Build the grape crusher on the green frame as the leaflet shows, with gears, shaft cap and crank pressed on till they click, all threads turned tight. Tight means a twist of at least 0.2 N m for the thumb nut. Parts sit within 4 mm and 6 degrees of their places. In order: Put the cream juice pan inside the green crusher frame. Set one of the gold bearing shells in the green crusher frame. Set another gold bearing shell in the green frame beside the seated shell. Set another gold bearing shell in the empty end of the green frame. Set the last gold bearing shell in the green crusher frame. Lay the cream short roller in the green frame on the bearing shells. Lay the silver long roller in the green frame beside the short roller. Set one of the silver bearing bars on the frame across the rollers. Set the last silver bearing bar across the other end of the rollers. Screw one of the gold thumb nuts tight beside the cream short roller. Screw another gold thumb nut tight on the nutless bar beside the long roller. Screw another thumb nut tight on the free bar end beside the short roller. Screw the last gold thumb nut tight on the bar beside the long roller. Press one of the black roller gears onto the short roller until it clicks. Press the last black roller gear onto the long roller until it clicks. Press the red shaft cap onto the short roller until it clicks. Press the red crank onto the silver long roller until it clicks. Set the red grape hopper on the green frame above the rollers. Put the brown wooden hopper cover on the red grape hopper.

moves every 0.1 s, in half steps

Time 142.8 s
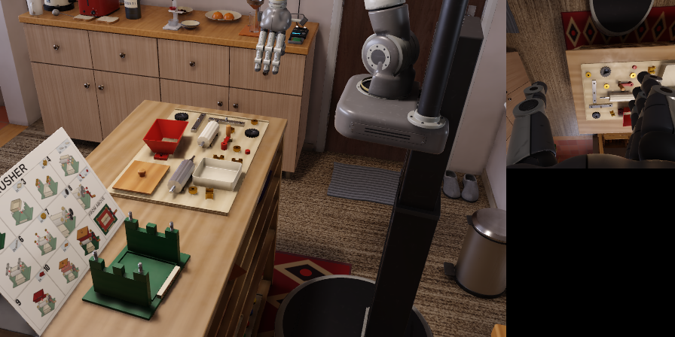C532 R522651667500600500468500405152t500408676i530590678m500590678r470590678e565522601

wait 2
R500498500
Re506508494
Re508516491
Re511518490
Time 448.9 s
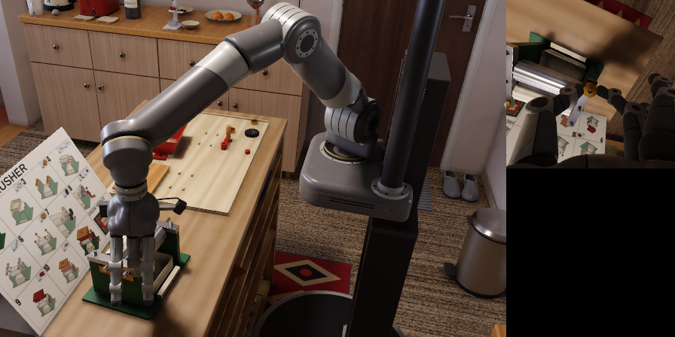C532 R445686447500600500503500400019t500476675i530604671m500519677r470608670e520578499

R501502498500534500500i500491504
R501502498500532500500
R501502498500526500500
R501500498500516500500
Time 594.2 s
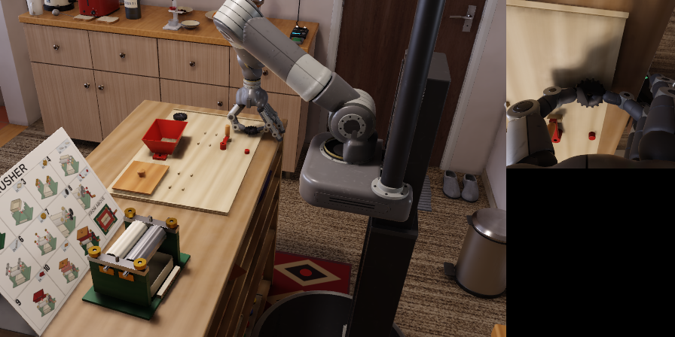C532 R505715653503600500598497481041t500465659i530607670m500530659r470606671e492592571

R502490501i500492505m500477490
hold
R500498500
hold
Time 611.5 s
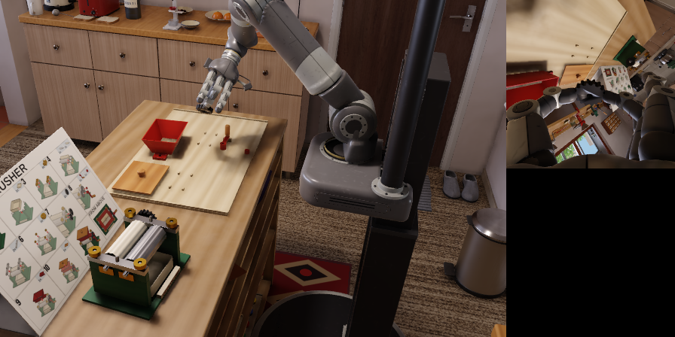C532 R466672604460564435526440424041t500465659i530597676m500529659r470595676e503577563

R507522395469512493500t500515493i500499500m500478492
R504524395467512492500
R501526396467512492500
R498526394469510493500i500498500
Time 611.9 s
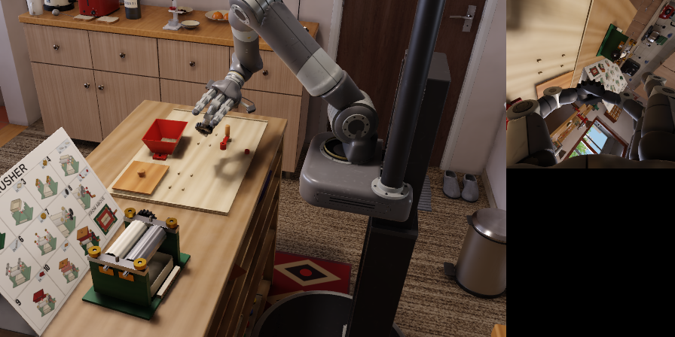C532 R468677578455548425514421441041t500466658i530596676m500530660r470595676e501577557

R495526395469508493500
R491526397470508492500
R487528400472508493500
R479528402472508493500
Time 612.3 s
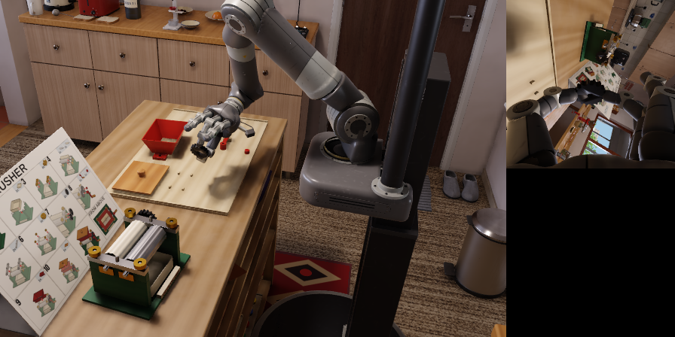C532 R466683554452533419505409460041t500466658i530594676m500530661r470595676e497581550

R468528404472506493500m500476490
R464528404472504493500
R464530404475504492500
R469528403478504494500
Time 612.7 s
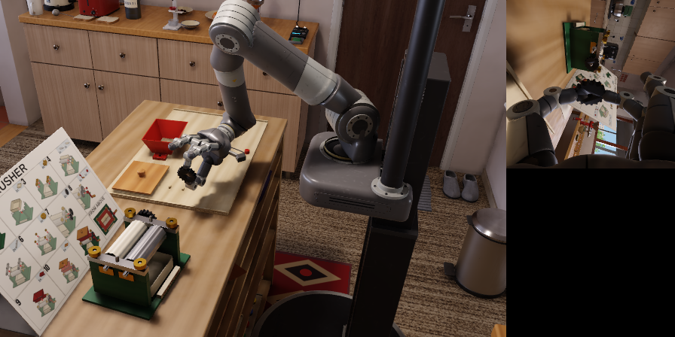C532 R459689532450519415497402480041t500466658i530594676m500530661r470595676e490590541

R476526400480504495500
R486526399480502495500
R491524402482502494500e490530457
R493520421486502496500e493520468
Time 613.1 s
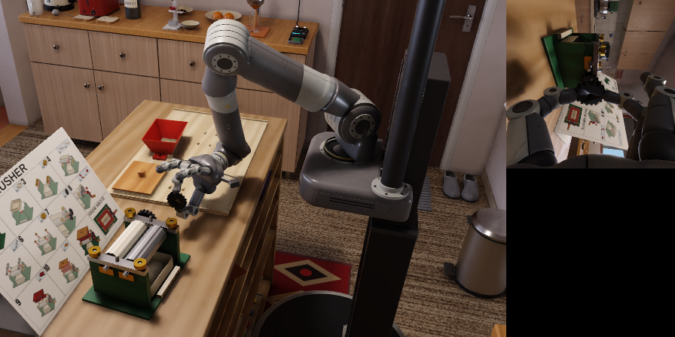C532 R455694510449508414492400495041t500466658i530594676m500530661r470595676e487598530

R497514447492500498500e496516475
R497508473
R500502493500500500500
hold
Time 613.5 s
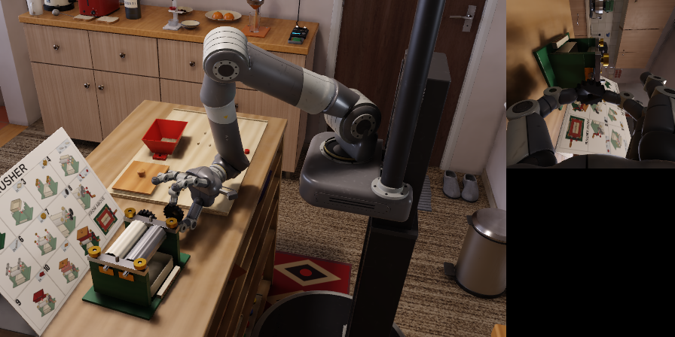C532 R455696502449505414491400499041t500466658i530594676m500530661r470595676e486600527

hold
R495500488492500505500
R490500478486500508500e482518538
R489500479490502506500e489510531
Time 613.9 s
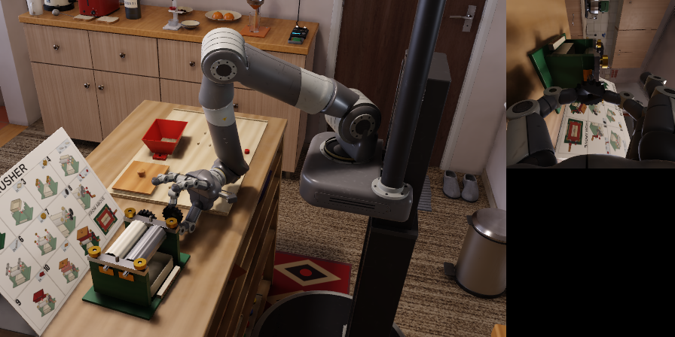C532 R454696500449499414494400504041t500466658i530594676m500530661r470595676e484602531

R491500483e498500508
R498500487e501498498
hold
hold
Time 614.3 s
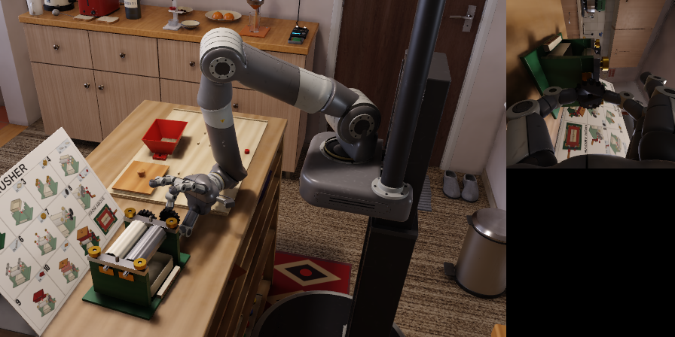C532 R453696497449497414495400506041t500466658i530594676m500530661r470595676e484602532

hold
R497498489
R493498480
R493500477
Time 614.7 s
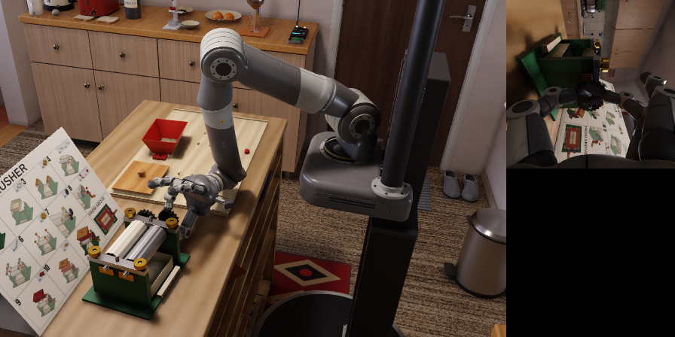C532 R452696495449497414495400506041t500466658i530594676m500530661r470595676e484602529

R494500478
R493500480
R494500483
R495500485
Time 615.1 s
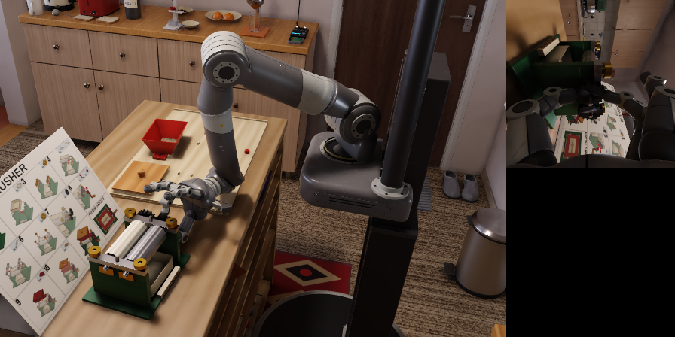C532 R451696491449497414495400506041t500466658i530594676m500530661r470595676e485602525

R495500488
R497498489
hold
hold
